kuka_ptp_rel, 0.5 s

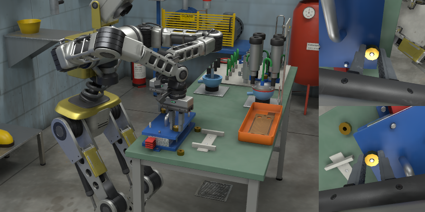R joints 112 14 -124 100 -70 60 158, 411 -38 61, 0 0 -100, -99 -11 0, 24. L joints 88 31 -97 134 83 -85 -160, 269 77 61, 0 0 -100, -99 -12 0, 24. Torso joints 328. Base. Camera 1244 -1231 708, -57 74 -36, 80 61 0

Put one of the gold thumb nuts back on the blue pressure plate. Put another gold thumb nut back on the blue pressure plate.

R: PTP_REL {A1 -0.89, A2 0.52, A3 1.12, A4 -0.04, A5 -1.05, A6 1.07, A7 -18.06}
R: GRIP(38.9)
L: PTP_REL {A1 -0.93, A2 0.36, A3 0.85, A4 -0.06, A5 -0.10, A6 -0.50, A7 17.65}
L: GRIP(38.9)
